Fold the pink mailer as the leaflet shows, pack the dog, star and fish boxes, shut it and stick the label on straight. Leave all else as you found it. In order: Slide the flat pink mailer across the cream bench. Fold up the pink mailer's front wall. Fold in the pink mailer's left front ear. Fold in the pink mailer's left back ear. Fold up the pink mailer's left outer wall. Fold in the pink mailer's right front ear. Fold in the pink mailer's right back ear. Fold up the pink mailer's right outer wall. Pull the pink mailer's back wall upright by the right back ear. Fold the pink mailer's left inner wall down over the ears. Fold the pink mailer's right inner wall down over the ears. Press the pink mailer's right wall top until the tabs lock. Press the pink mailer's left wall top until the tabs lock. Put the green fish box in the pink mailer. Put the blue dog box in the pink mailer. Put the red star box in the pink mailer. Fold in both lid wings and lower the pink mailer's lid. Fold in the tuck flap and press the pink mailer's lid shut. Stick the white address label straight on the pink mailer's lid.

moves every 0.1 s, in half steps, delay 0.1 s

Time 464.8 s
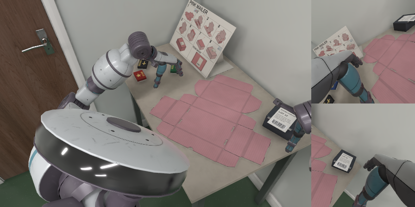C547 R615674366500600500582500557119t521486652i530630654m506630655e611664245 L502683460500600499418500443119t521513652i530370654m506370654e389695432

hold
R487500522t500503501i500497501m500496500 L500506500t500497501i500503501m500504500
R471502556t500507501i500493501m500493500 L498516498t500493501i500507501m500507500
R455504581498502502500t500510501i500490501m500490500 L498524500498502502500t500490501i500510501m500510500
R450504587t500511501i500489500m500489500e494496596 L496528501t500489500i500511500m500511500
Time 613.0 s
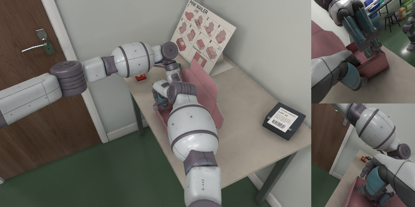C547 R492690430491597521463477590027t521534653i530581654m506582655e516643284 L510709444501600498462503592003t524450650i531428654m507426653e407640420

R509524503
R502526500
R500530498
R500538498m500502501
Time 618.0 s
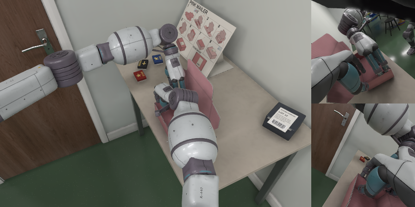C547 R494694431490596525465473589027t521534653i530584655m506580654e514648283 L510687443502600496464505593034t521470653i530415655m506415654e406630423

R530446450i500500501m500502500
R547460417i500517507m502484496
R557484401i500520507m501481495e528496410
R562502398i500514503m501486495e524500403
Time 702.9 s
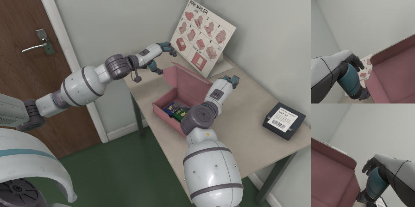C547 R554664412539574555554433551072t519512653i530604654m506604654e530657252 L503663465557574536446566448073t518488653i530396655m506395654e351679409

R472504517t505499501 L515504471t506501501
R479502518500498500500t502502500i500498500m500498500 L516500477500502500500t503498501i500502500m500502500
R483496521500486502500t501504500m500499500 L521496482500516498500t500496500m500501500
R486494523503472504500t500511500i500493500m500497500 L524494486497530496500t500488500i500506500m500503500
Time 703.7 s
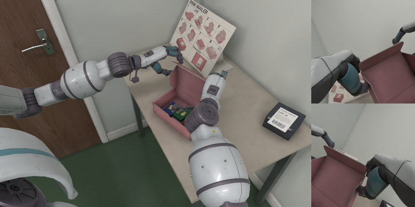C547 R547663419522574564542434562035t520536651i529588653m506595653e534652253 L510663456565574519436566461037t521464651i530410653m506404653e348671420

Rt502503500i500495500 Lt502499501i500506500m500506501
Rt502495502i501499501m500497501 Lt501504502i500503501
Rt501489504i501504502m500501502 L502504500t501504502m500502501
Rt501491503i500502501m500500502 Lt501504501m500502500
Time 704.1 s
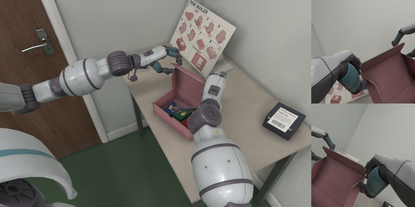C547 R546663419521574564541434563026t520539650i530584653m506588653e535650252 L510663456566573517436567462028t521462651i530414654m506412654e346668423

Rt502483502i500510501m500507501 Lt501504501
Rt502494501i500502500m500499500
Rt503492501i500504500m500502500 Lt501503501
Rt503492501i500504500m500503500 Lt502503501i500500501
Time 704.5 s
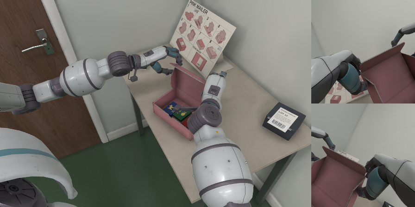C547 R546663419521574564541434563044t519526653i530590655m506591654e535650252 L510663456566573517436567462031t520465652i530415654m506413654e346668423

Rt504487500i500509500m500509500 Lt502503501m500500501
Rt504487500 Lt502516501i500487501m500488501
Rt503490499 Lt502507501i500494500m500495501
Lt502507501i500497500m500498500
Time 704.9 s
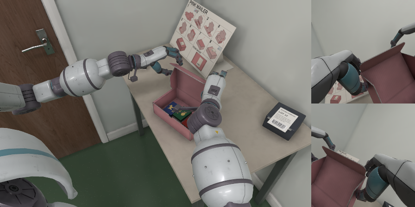C547 R546663419521574564541434563064t522514653i530598655m506598654e535650252 L510663456566573517436567462044t520473653i530409655m506408655e346668423

Rt502497500 Lt502505501i500499500m500501500
Rt502500500 Lt503509500i500495500m500495500
Rt502501501 Lt503512500i500492500m500493500
Rt501503501 Lt503510500m500494500
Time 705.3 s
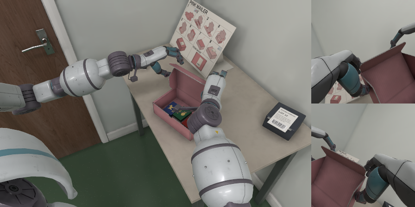C547 R546663419521574564541434563068t522510653i530599654m506599654e535650252 L510663456566573517436567462055t520481653i530405655m506405655e346668423

Rt501504501 Lt503507500
Rt501505500
L500500500t502501500
R498502500t500503500i500497500m500497500 L498502498498500500500t500494500i500504500m500504500
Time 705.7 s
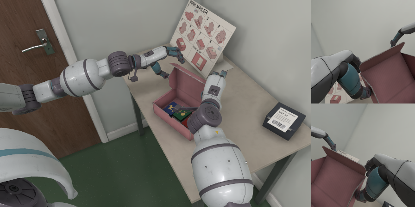C547 R546663419521574564541434563065t522514653i530599654m506599654e535650252 L510663456566573517436567462067t522488653i530401655m506401655e346668422

R493504497498498502500t500505500i500493500m500493500 L495506495498502502500t500490500i500507500m500507500
R491506493t500508500i500490500m500490500 L492508491499504504500t500487500i500510500m500510500
R491506493498496500500t501510500i500489500m500489500 L490508491499506504500t500488500i500506500m500505500
R489508494498496500500t501511500i500495500m500495500 L490508491498506502500t501496500i500502500m500503500
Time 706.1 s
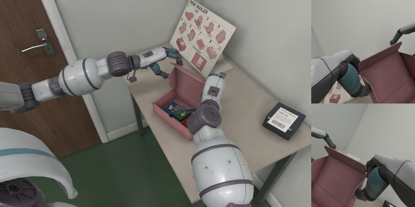C547 R545665418519575564541435564051t520519653i530591655m506591654e536650252 L509665455565575515434565463051t520480653i530408655m506409655e345667423

R491506493496496503500t501506499i500497499m500500499 L491508493498506502500t501497500
R489508494496496503500t503517496i500490497m500498498 L493510493499506504500t501500500i500499500m500498500
R491506493498496502500t503521495i500486496m500495498 L493508493499508504500t502501500i500499499
R489510494498496502500t503517497i500489498m500496499 L492510491497506505500t502503500i500497499m500495500
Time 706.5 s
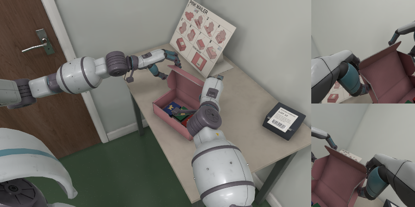C547 R543666417517576563539437567036t520530652i530585653m506587653e537648250 L507666453563576512430563465047t520476653i530408655m506409655e342663426

R491510493496496501500t501502500i500499500m500501500 L490510491496506503500t502504500
R489508494496496501500t501489503i500509502m500507502 L490514487497508505500t502501500i500500501m500499500
R491508493t500482503i500514502m500511502 L488520486497510509500i500501501m500501500
R487514492496494503500t501487502i500508501m500504501 L485528482498514511500t501496500i500503500m500504500
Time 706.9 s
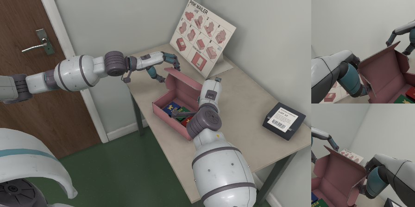C547 R541667415514577562538438569034t520533652i530586654m506588654e537646249 L505669451561579507427560468053t521479653i530406655m506406655e339659430

R484522488492490503500t501490501i500505500m500503500 L483532483496514511500t501493499i500505499m500502499
R482526487490488504500t502497501i500498500m500498500 L483532483496514511500t502480496i500514497m500506498
R481532483488488504500t502499501i500498500 L483538483496514511500t503468492i500522495m500509497
R481532485489486506500t501506500i500497500m500497500 L485538484496514513500t504466490i500524494m500510497
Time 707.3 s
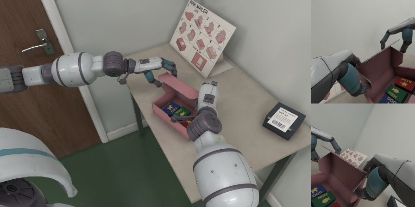C547 R537673412509581558534443574051t520520654i530592655m506592654e539643247 L501676447556583500420554475038t521468652i530410654m506410653e335650436

R483534485489486506500m500499500 L488540488496512515500t503475492i500523494m500510498
R486536486488486504500t502516497i500493499m500497499 L492540491498510512500t501496499i500507499m500502500
R486538490487488504500t503527494i500485497m500493498e521464507 L497544494498508512500t498511503i500493502m500494502
R491534497488490504500t503522495i500487497e522468513 L498538498498512512500t498512503m500492502
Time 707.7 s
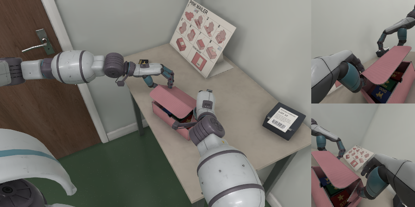C547 R533680409501586552528450582040t520528653i530587654m506589654e542637245 L498683444549587495414547480010t524452648i530422652m506420651e335643441

R494530501490492504500t502507499i500498500m500499500 L496528503498524514500t498510502i500492501m500494501e520448537
R496528501490490504500t502490502i500510502m500505501 L495518505499530516500m500498500
R498518498488480502500t501485503i500512503m500507502e523456518 L497508505500528522500
R499514496484470503500t502485502i500509501e534434525 L498506500499522531500
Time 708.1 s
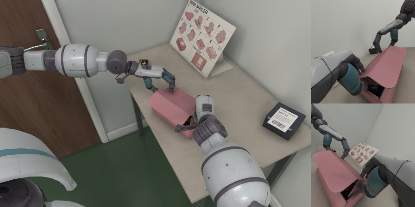C547 R532686408496589545523457587030t520535652i530584654m506587653e546632248 L497688444539591487408538494033t521465651i530410653m506412653e338634447

R503510495478472504500t501489502e539424538 L500508498500518535500t501498499i500503500
R505506495470476503500t500497500e534426547 L500508498501514532500
R502506498466480502500t500501500 L500504500502510522500i500505500
R498502500468484501500 Lt501496499i500506499
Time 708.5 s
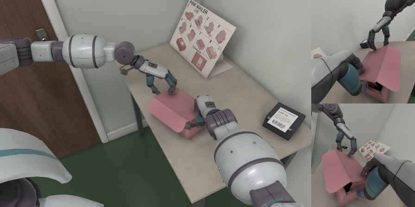C547 R532689406488595528506473596047t521523653i530591654m506591654e552619255 L496689444517597485402518506035t521466651i530409654m506412653e347628452

R496502501480492501500 Lt502496499i500506499
Lt502495499
R500500498498500500500
Rm501499500 Li499500500
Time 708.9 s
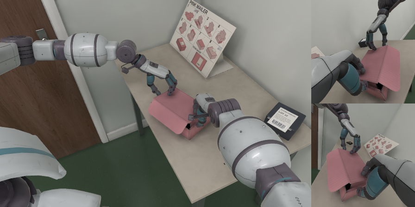C547 R532689406486598516501484599046t522525653i530591654m505592654e555612261 L495690444514598484401516507030t521464650i530414653m506412653e349627453

Li500499500
Rm500499500
R505496503t500497500i500503500m500502500 L505494507500502500500t501498499i500498500m500499500
R527468516t500494500i500506500m500507500 L520474533502512502500t501501500i500496500m500497500
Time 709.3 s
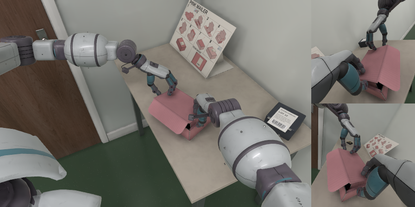C547 R532689406486598516501484599045t522525653i530591654m506591654e555612261 L496689444514598485401515507029t522463650i530414653m506412653e349627453

R543436525498502500500t500491500i500509500m500512500 L537454563502524502500t501503500
R529416515490514500500t500489500i500511500m500512500e512454514 L557456576502530502500t500505501
R498416498481528497500t500489500i500511500m500510500e512454510 L572476569502532502500t499507502i500498501m500498501
R478414491479534495500e511458514 L584496555503532504500t499509502i500497501m500498501
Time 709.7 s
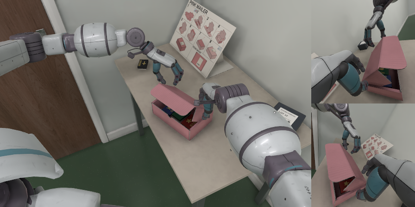C547 R537676408487598512508489599067t521515653i530601654m506603654e557606264 L504682456511598484404515524035t523465650i530410653m506409653e360625454

R467416499479536495500 L589508538505532503500t499509502m500498501
R450438518479536495500i500501500 L585532500505532503500t499508502m500498501
R435462537479536495500 L578548469505532503500t500505501
R423482549479536497500e492492621 L571556450505532503500i500499501
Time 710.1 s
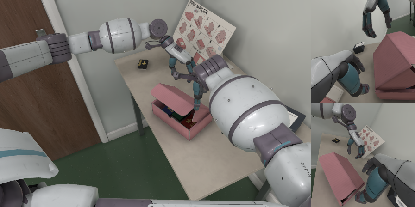C547 R529661409491600501533502594077t521509653i530607654m506607654e558599270 L522685460506598484412513546048t521476653i530407654m506407654e388626451

R420488554479536495500e485490632 L563550451504530501500t500501500
R420492554479534495500e477490640 L539528467
R427494549479532495500e471492631 L512512486502506500500
R453494532487520496500 L498500502502500500500t500501500
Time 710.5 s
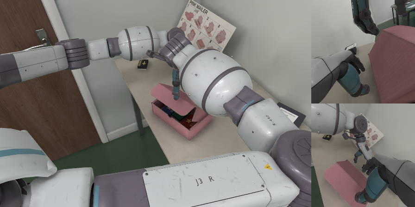C547 R514659419492599489556514582077t521509653i530607654m506607654e556598296 L532693452502599484421511560050t521477653i529406655m506407654e408629444

R480496513
hold
hold
hold
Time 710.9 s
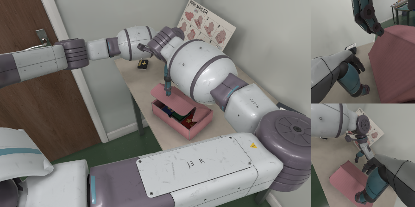C547 R510658422493599486561516578077t522509653i530607654m506607654e553597306 L532693452502599485421511561051t521478653i529406655m506407654e408629444

hold
hold
L496500503
hold
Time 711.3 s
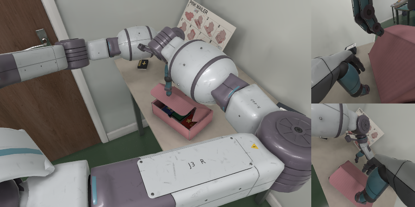C547 R510658422493599486561516578077t522509653i530607654m506607654e553597306 L532693452502599485421511561051t521478653i529406655m506407654e408629444

hold
hold
R500508500 L502504498
R498544498502500500500 L504518487500504500500
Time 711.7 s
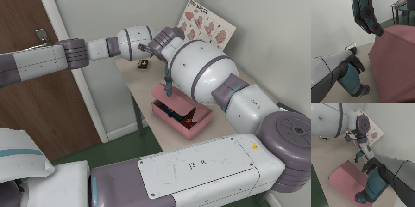C547 R510658422493599486561516578077t522509653i530607654m506607654e553597306 L532693452502599485421511561051t521478653i529406655m506407654e407629444

R497578496505502495500t500502500i500498500m500498500 L504534475500506500500
R497576492514502488500t500504500i500497500m500499500e497542484 L498540466500508502500
R497542494525500480500t500502500i500498500e502526477 L492534465502508502500
R495518495529498477500t500502500i500498500 L490516477500506500500
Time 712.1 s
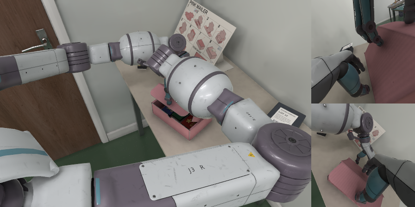C547 R510671422498600492562507578075t522510653i530605654m506606654e552604305 L532700447501599485424510564051t521478653i529406655m506407654e409632442

R495516493525498480500t500510500i500494500m500497500
R497516496521498482500t501522498i500486499m500493499
R502514502520496485500t501528497i500483499m500490499 L502502502500500500500
R502514502518496485500t502535493i500478497m500486498
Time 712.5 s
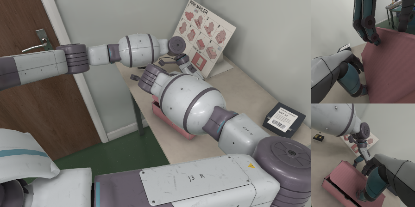C547 R509674421512599510560485579057t522521653i530595654m506601654e553609300 L530701445501599485425510565051t521478653i529406655m506407654e408633442

R504512501516498485500t502523495i500486498e498516488
R504512501516498485500t499487502i500508501m500500501e498514490 Li501500499
R504512501516496485500i500509502m500502502
R504514501514496488500t498480503i500511502m500502502
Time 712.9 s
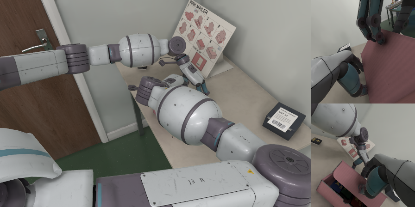C547 R510675422522595521556470577039t523531652i530589654m506592653e552612298 L531701445501599485425510565051t521478653i529407655m506407654e408633441

R506512501512496488500t498495501i500499501 Lt501500501
R504514497514494486500t498503500i500499500m500501500
R501518496517494483500t499513499i500494499m500499500
R499524494519494483500e493530483
